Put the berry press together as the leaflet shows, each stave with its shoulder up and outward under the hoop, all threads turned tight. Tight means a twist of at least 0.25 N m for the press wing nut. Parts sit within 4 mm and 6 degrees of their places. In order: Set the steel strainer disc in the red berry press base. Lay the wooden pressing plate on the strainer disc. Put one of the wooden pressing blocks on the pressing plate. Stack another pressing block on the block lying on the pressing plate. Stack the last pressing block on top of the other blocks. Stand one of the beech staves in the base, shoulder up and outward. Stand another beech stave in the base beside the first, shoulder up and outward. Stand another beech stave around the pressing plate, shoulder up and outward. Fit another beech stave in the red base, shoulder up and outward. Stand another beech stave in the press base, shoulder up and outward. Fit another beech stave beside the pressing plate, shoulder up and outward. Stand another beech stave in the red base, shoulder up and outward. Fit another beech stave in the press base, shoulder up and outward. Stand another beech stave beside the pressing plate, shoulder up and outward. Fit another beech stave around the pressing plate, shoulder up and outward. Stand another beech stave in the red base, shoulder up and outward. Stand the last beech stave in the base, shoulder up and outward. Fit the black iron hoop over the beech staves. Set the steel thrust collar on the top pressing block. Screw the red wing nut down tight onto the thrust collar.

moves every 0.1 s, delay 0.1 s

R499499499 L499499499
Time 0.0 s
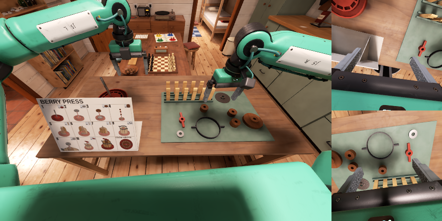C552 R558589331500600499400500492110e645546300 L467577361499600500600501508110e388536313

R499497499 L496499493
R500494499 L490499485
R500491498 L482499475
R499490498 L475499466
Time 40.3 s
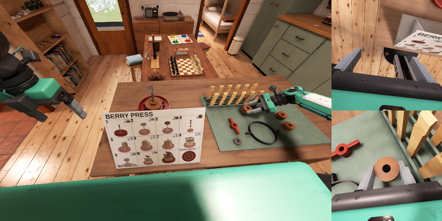C552 R629644365431571514520500598050e660569271 L423576300500600500600500509110e344547257

R441474500500495501500e500493502
R441474500500495501500
R441473499500495500500
R441474499500495500500
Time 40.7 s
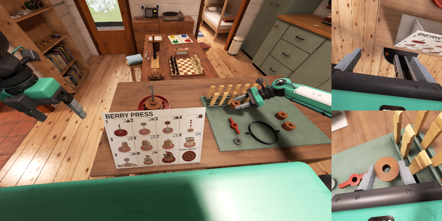C552 R602632365430571508512500599050e660566272 L423576300500600500600500509110e345547257

R440474499500495501500
R440475499500495501500
R441475499500495500500
R441474499500495500500e489495527
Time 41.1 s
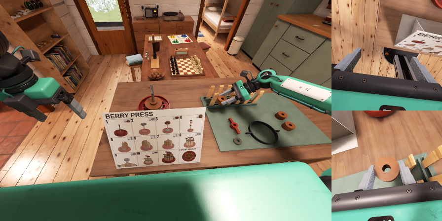C552 R577622364429571503504500600050e657566280 L423576300500600500600500509110e345547257

R440475499500496500500
R440475499501496501500
R441476499500495501500
R441475500500495501500
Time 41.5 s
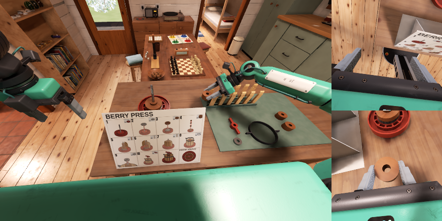C552 R552612364429570498498500600050e651565293 L423576300500600500600500509110e345547257

R440476500500495500500
R440477500501496500500e471490539
R440477500500496500500
R442478500500496501500
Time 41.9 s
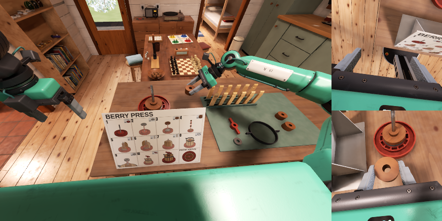C552 R526603364430571493491500600050e639562309 L423576300500600500600500509110e345547257

R446480501500496501500
R452483501
R460486501501498500500
R467489501e474491519
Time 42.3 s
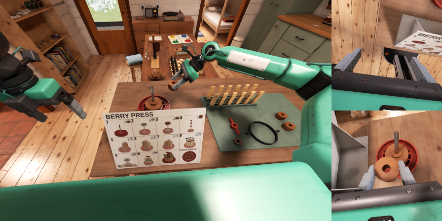C552 R506596365430571490486500599050e625559322 L423577300500600500600500509110e345547257

R475492501
R483494500
R492497500
hold
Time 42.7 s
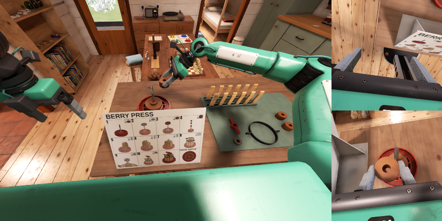C552 R498593365430571490486500599050e619557326 L423576300500600500600500509110e345547257

hold
hold
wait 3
R502499499
hold
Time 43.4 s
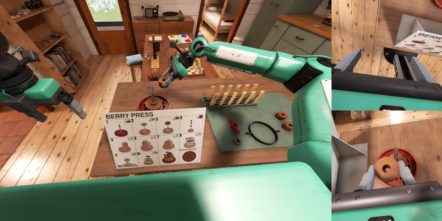C552 R498593365430571490486500599050e619557326 L423576300500600500600500509110e345547257

hold
R501499498
hold
R496499501
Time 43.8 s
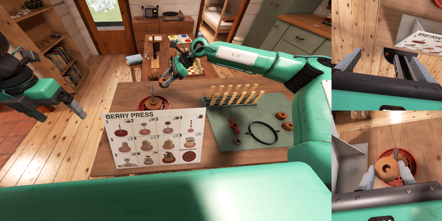C552 R498593365430571490486500599050e619557326 L423576300500600500600500509110e345547257

R486500504
R476501506
R470503508
R470504508
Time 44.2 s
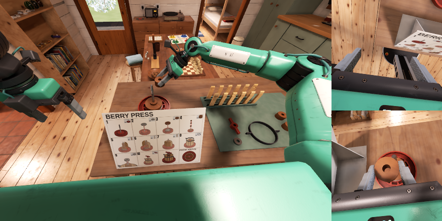C552 R489594368430571490486500599050e611557330 L423576300500600500600500509110e345547257

R473505507
R482505505
R492505502
R499505500
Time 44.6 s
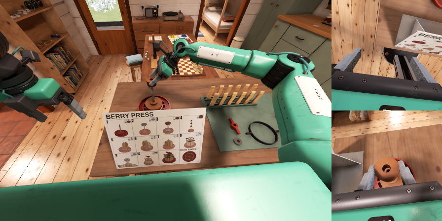C552 R481597370430571490486500599050e604558334 L423577300500600500600500509110e345547256

R502504499
R502505499
R501506499
R501507499
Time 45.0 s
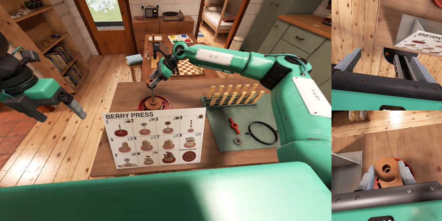C552 R481600370430571490486500599050e604560334 L423576300500600500600500509110e345547257

R501507499
R501510499
R501517498e499508500
R502527498e499513500
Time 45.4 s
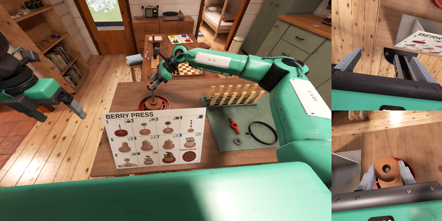C552 R480604370430571490486500599050e604561334 L423577300500600500600500509110e345547257

R502537499e498518500
R501542499
R501540499
R501535498
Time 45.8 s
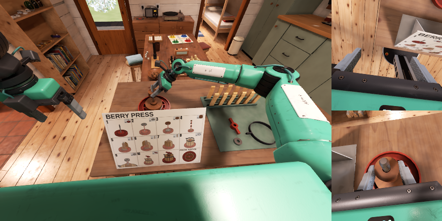C552 R481621370430571490486500599050e603570333 L423576300500600500600500509110e345547256

R501529498
R502522499
R502514499
R501507498
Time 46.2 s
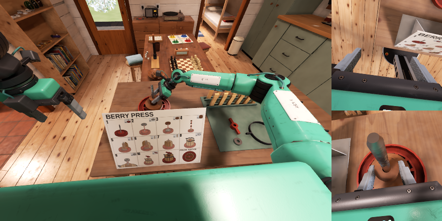C552 R481631370430570490486500599050e602575333 L423577300500600500600500509110e345547256

R501503498
hold
hold
R501503498500500500518
hold
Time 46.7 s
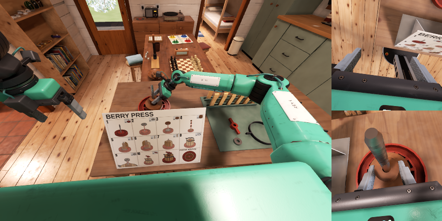C552 R481631371429570490486500599050e602576333 L423577300500600500600500509110e345547257

hold
R500498499500500500500
R505494499
R513487500
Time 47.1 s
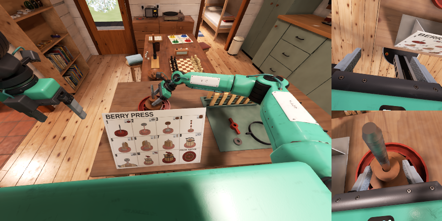C552 R481632370430570490486500599068e602577333 L423576300500600500600500509110e345547256

R525482501
R537481501500502500500
R549485499500508500500e541488480
R559492496500516500500e552483471
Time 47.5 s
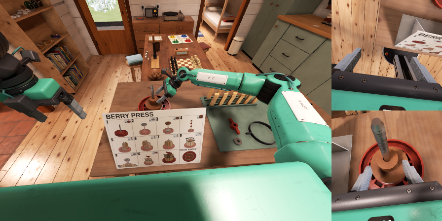C552 R493626371430571492489500599068e615572327 L423577300500600500600500509110e345547256

R562498494500524500522
R558500493500530500500
R551501493500532500500
R547502492500533500500e535498464
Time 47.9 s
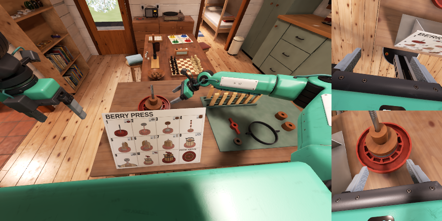C552 R517625369432571518526500597090e636563312 L423576300500600500600500509110e345547257

R546502493500534500500
R548502494500534500500
R548501494500534500500
R547502494501534500500
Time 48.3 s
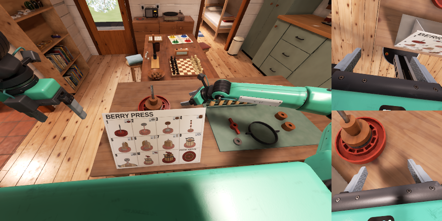C552 R537626366448571548568500574090e648568297 L423577300500600500600500509110e345547257

R547502493501534500500
R547502493500535500500
R547502493500535500500e505504489
R546503493500534499500e503502494
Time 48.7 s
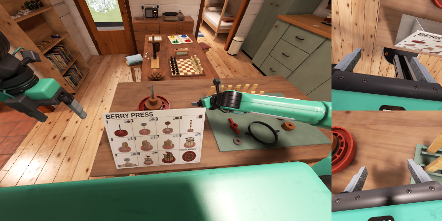C552 R556627364477570567595500532090e653572288 L423577300500600500600500509110e345547257

R546503492500534499500e501503497
R547503492500534499500e500503499
R547504492500534500500e499504500
R547504492500534500500e498500503
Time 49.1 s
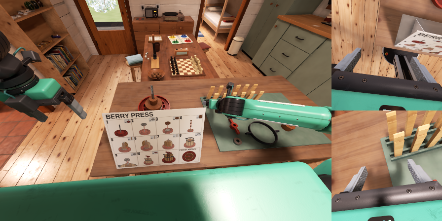C552 R576629361511570570599500484090e654573286 L423577300500600500600500509110e345547257

R547504491500535499500e497500506
R546504491500535499500e497502506
R546505491499534500500e497503504
R546505491499534500500
